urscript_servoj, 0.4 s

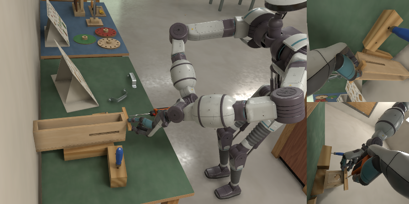R joints 101 16 -123 101 -49 -75 66, 748 163 970, 100 0 -4, 2 87 49, 36, tips 22 30 153, 31 86 155, 6 87 155. L joints 116 49 -119 90 -101 17 21, 909 224 971, 84 -53 -9, 11 0 99, 5, tips 22 -40 153, 24 -76 155, 9 -56 79. Torso joints 487. Base. Camera 1193 1219 1888, -29 -75 -60, -96 26 13
servoj([1.7681, 0.2848, -2.1433, 1.7600, -0.8563, -1.3007, 1.1508]) # right
rq_move(179) # right
set_thumb([0.022, 0.030, 0.153]) # right
set_index([0.031, 0.086, 0.155]) # right
set_middle([0.006, 0.087, 0.155]) # right
servoj([2.0244, 0.8525, -2.0760, 1.5738, -1.7559, 0.2912, 0.3641]) # left
rq_move(244) # left
set_thumb([0.022, -0.040, 0.153]) # left
set_index([0.024, -0.076, 0.155]) # left
set_middle([0.009, -0.056, 0.079]) # left
set_torso([0.487])
set_base([0.000, 0.000, 0.0000])

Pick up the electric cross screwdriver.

servoj([1.7672, 0.2824, -2.1365, 1.7391, -0.8562, -1.2815, 1.1625]) # right
rq_move(210) # right
set_thumb([0.026, 0.067, 0.140]) # right
set_index([0.030, 0.059, 0.146]) # right
set_middle([0.007, 0.074, 0.150]) # right
servoj([2.0238, 0.8506, -2.0759, 1.5715, -1.7524, 0.2910, 0.3618]) # left
rq_move(255) # left
set_thumb([0.026, -0.061, 0.146]) # left
set_index([0.027, -0.056, 0.148]) # left
set_base([0.000, 0.000, -0.0002])
